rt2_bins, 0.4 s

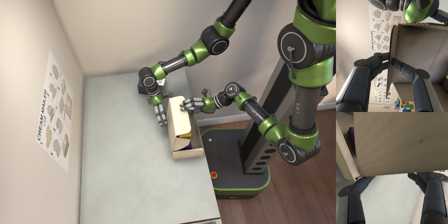R 473 84 91, -31 77 -56, 8 61 79, 70, tips 0 -44 146, 12 43 146, -12 43 146. L 386 96 223, 99 15 1, 1 0 -100, 0, tips 0 5 141, 12 -9 144, -12 -8 144. Base. Camera 441 736 1180, 1 -55 -84, -100 0 -1

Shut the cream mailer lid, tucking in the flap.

0 127 128 128 129 126 129 113 128 128 128 128 128 128 128 128 128 125 128 126 129 125 128 255 128 127 127 128 128 128 128 128 128 128 128 128
